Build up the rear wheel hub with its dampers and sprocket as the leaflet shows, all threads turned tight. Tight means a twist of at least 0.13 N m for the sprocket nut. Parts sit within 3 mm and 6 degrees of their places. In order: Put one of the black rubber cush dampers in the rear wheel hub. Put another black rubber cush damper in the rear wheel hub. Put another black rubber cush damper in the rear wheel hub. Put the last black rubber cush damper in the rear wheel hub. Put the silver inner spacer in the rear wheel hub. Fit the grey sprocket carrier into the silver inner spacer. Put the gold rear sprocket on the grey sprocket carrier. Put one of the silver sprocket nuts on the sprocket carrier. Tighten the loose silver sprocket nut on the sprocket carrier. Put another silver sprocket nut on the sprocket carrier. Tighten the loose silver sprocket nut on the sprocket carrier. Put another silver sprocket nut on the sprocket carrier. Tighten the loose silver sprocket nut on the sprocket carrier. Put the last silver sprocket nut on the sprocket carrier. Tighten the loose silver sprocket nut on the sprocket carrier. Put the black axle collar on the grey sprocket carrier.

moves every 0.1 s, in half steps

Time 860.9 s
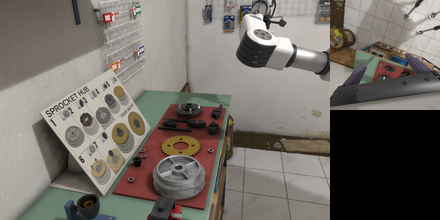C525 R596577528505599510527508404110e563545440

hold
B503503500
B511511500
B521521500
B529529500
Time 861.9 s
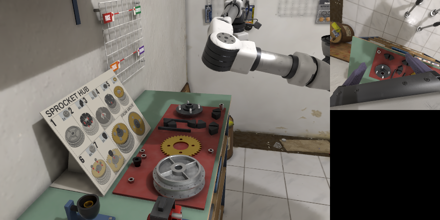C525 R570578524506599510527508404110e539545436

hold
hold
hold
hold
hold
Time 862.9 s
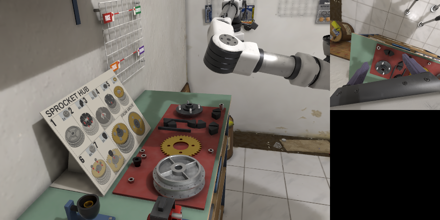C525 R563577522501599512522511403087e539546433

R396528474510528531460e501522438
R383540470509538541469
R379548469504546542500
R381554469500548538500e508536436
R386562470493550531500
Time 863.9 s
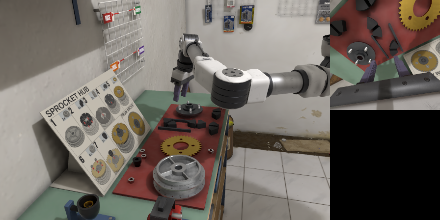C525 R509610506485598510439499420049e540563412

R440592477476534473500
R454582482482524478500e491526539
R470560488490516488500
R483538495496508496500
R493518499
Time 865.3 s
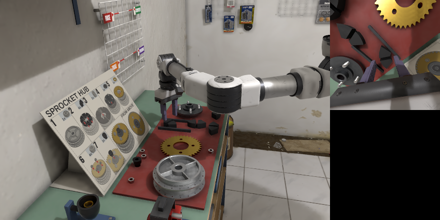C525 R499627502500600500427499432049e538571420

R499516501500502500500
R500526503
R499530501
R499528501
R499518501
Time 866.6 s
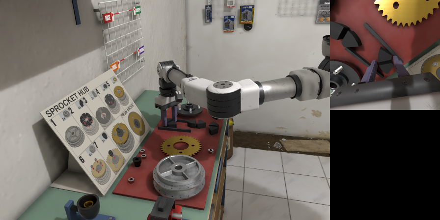C525 R499634502500600500426499432038e538575421

hold
hold
hold
R500490500500500500490
R500476497501500501490
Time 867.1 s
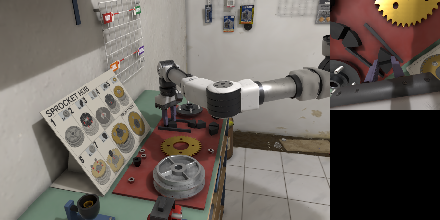C525 R499632502500600500426499432034e538575421

R501462482504500504500e503476473
R503452462505496510500
R502446433509490522500
R501446411514484532500
R502452392515478536500
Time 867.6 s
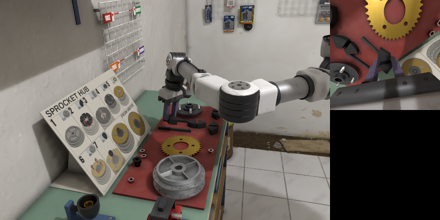C525 R499620487481598507433492426034e543569402

R504460384513476534500e570488366
R508470377508474521500e572488384
R512478372503472506500e572492403
R514486371498472493500
R517492371497472483500
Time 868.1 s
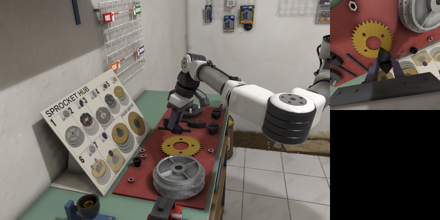C525 R502613454469595504454489412034e562567374

R519498371495474468500
R524504372494478459500
R521508386496482461500
R516512403499486469500e530492476
R512512432499492480500
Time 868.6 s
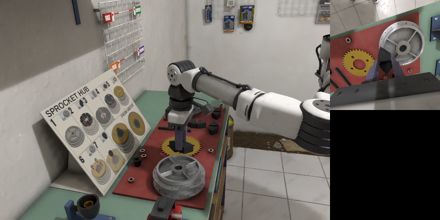C525 R507615425498600499468499405033e573567364

R507512457
R502508480
hold
hold
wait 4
R497508500501498499500
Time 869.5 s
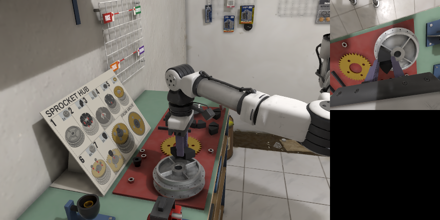C525 R508616421499600499468499405033e576567362

R496518499
R497524500
R500524500
R500522500
R500518500
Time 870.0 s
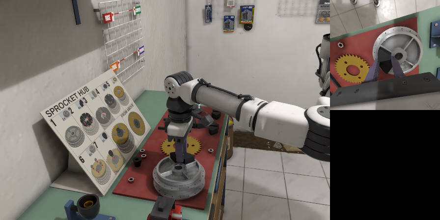C525 R507622421500600499469500405033e576570362

R500510500
hold
hold
R500502500500500500510
hold
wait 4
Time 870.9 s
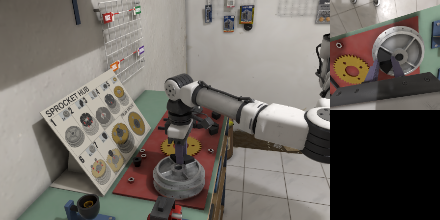C525 R507623421500600500469500405033e576571362

hold
hold
hold
hold
R500490500
R503480503500500500506
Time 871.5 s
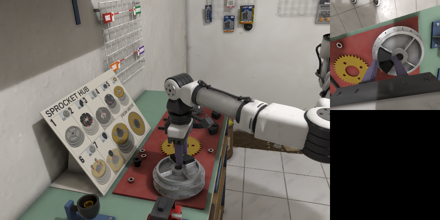C525 R507622421500600499469499405043e576571362

R508478515499502501500e496480502
R515480533499508504500
R525482556499522516500
R531482572498540526500
R540486589496558534500
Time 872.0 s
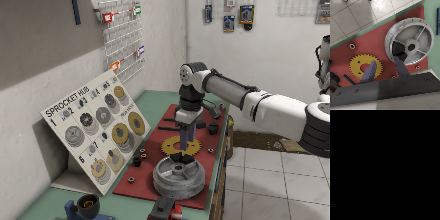C525 R513617434487599499450492413049e575568362

R546490606493570537500e489492506
R552496614493580529500e474484519
R556500615488586513500
R562508615486588500500
R563516614484586491500
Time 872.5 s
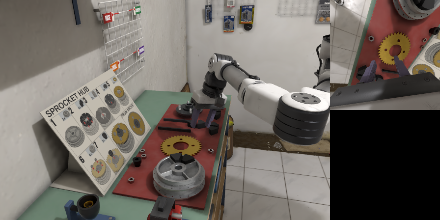C525 R528617464473596507407476471049e566565370

R563524608484578477500
R562530601482570467500e417498603
R555536584485554469500e431506600
R545538566488540478500e449514584
R529532546492524488500e468512555
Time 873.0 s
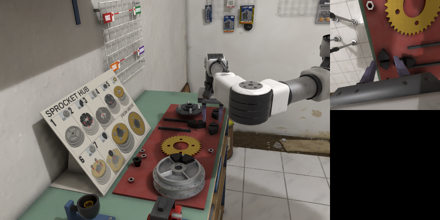C525 R541626486498600500403498523049e547566393

R516524526497512494500
R506512511
R502504504
hold
R500500500
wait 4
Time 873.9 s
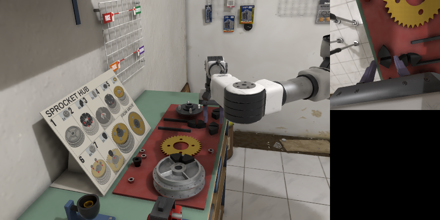C525 R543628488500600500403500525049e545568398

R500514500500502500500
R500528500500504500500
R500532500
R500524500
R500514500
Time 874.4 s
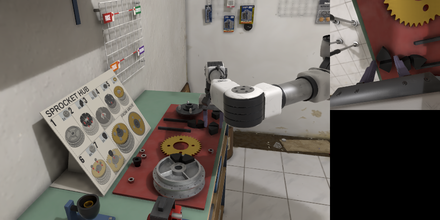C525 R543633488500600500404500527049e545571398

hold
hold
R500500500500500500474
hold
hold
hold
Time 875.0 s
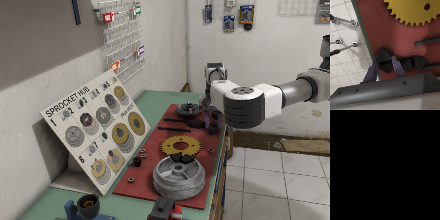C525 R543634488500600500404500527036e545571398

hold
R500500500
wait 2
R500488500
R498476496
R491462481501496501500
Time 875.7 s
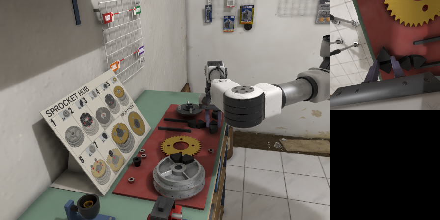C525 R543632488500600500404500527034e545570398

R480452462503490506500
R467444439509476514500e541468432
R452442420512460522500e560466409
R443444403515446528500e580474394
R440450392514440529500
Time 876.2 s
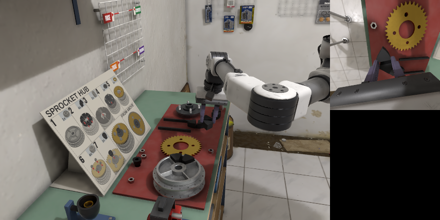C525 R533618471484599506401484500034e558563378

R439458386512436522500
R439466383512432514500e581496431
R441474382510430507500e573500442
R442480380510428501500e561498458
R443486379510430493500e548504469
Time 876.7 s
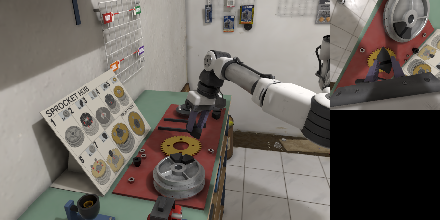C525 R518609441470595501422477441034e578563361

R445494377509434481500e530502482
R449504382507438471500e514500491
R452514384507444466500e500498500
R458524398506456470500
R466532416505468477500
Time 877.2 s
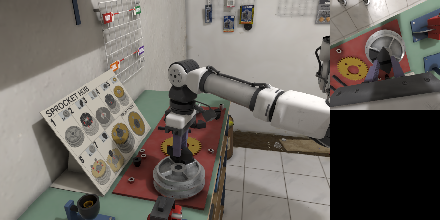C525 R505611410494600499460496408034e582564359

R475530444502480489500
R485526467500490494500
R492514488
hold
hold
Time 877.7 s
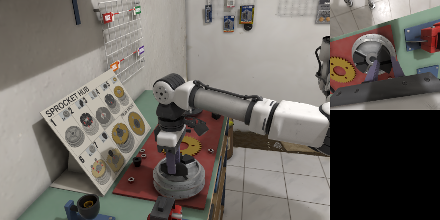C525 R501616402500600499469500405034e580567359

hold
hold
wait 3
R500508500500498503500
R501516499
R501524499
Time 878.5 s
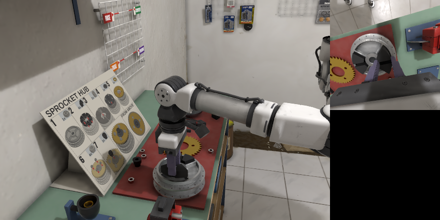C525 R501619402499600499470499405033e581568359

R499524499e500502500
R499522499e500500500
R500516500
R501512499
R500504500
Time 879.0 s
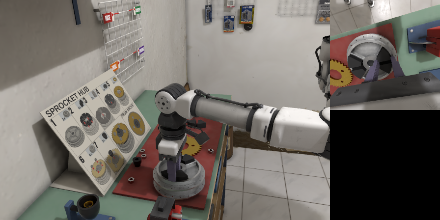C525 R501623402499600499470499405033e581569359

hold
hold
R500502500500500500510
hold
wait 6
R500490500
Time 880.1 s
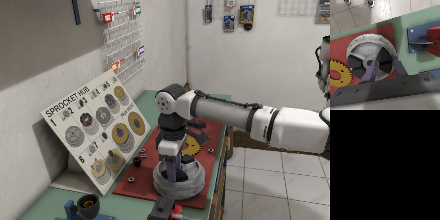C525 R501623402499600499470499405043e581569359

R500480503499500501506
R505474518499504501500
R510474536499510504500
R513476559498528511500
R515480574495548520500
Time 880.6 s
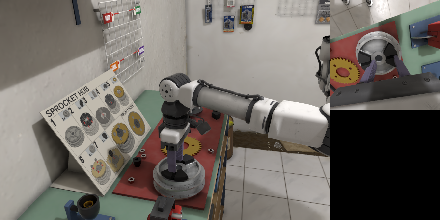C525 R503617409495600498461496408049e581567359

R517486584492568526500e500494500
R519492588488578527500e499494499
R520496590484584526500e492490506
R522500591482586522500e482492511
R522500588481588515500e475488518
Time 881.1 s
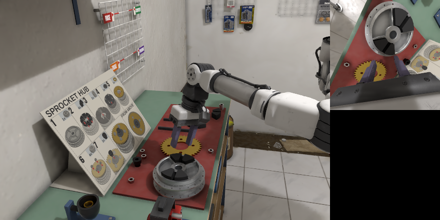C525 R508615432472596498414474455049e579565360

R521500586481588509500e466480525
R526508584477588504500
R523504584479590502500
R524510583479590502500
R523510581479588502500e456482538
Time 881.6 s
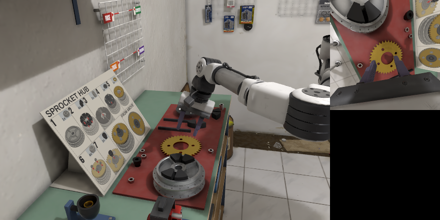C525 R514617454468595505412469536049e569562368

R524510583477588504500
R526512584477588504500
R527514588477588504500
R527518591476588505500e444486571
R529522595475584507500e442478586
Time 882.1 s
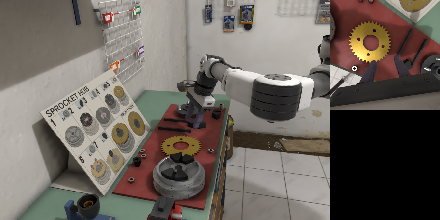C525 R520620477471595508467482593049e555557383

R527524597475578509500
R524526588478562509500
R521524574483546509500
R515520552490530507500
R511514532494516503500
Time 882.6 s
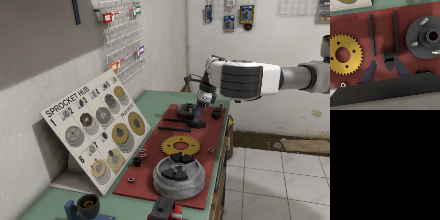C525 R526626497468594507518499598049e543555404

R505508515499506501500
hold
R500500500500500500500
hold
R500500500
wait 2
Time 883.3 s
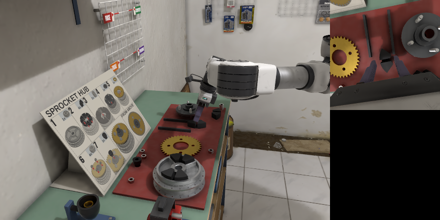C525 R527627499467594507520500598049e542556406

hold
R500514500
R500526500
R500530500500502500500
R500524500
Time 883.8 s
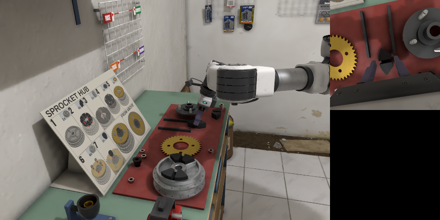C525 R527632499467594507521500598049e542558407

R500514500
hold
R500500500
R500500500501500499474
hold
hold
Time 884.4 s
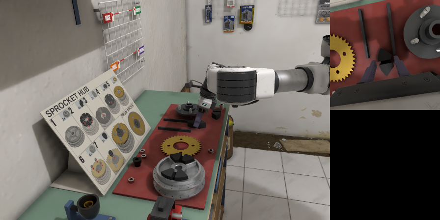C525 R527633499468594507521500598049e542559406

hold
hold
hold
hold
hold
R500490500
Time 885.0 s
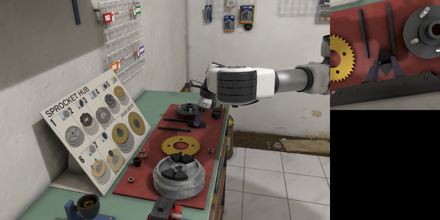C525 R527633499468594508521499598034e542559406

R500478497
R497464483500496500500e509472484
R495456465501492499500
R491448439507478496500
R487448417511464491500
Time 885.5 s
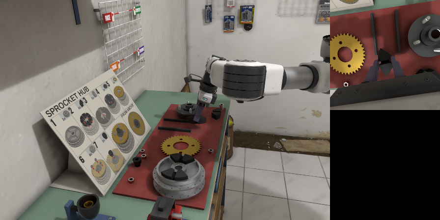C525 R526624492469595507514497599034e546554399

R485452399517452491500
R481458389520444494500e574494391
R479464382518438495500e580496400
R479470379515436498500e583496411
R480478378513432498500e583500419
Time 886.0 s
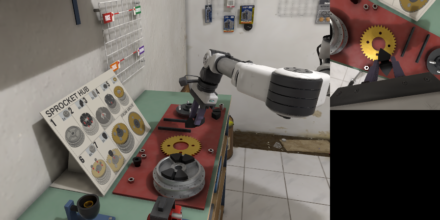C525 R521613463470595507464482592034e565553372

R479484376510430498500e580498432
R480490372501430493500e564488455
R480494369493432490500e549478471
R483500369480438487500e527470489
R486506372473444485500e510470501
